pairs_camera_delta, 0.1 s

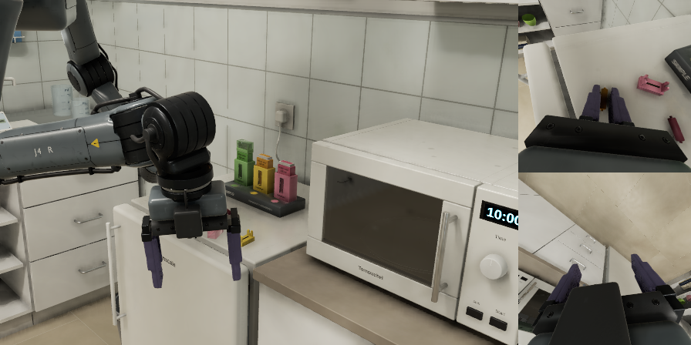R -84 133 743, 6 91 40, -99 9 -6, 94. L -228 96 1586, -18 40 90, 97 -5 22, 19. Base. Camera 615, 2 -95 -31

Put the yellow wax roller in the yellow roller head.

R: position x=+0 y=+0 z=+0 | L: position x=+0 y=+0 z=+0 rotation rx=-0.5 ry=+0.0 rz=+0.1 grip=-19 | base forward=+0 left=+0 turn_left=+0.0
